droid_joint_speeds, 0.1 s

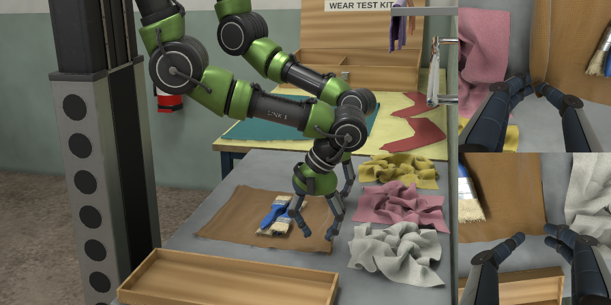R joints -11 10 64 7 -109 12, 443 -137 846, 7 0 -100, 100 -1 7, 29, tips 0 -24 145, 12 22 146, -12 23 146. L joints -16 12 59 8 -101 15, 449 105 825, 14 0 -99, -99 1 -14, 0, tips 0 6 146, 12 -4 147, -12 -6 147. Torso joints 824. Base. Camera 628 -1185 1405, -32 89 -34, 95 32 -5

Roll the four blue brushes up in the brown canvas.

[0.00, 0.04, -0.07, 0.00, 0.03, 0.00, 0.85, 0.000, 0.009, 0.000, 0.000, 0.000, 0.000, 0.000, 0.000, 0.000, 0.00, 0.00, 0.00, 0.00, 0.00, 0.00, 1.00, 0.000, 0.000, 0.000, 0.000, 0.000, 0.000, 0.000, 0.000, 0.000, 0.000, 0.000, 0.000, 0.00]
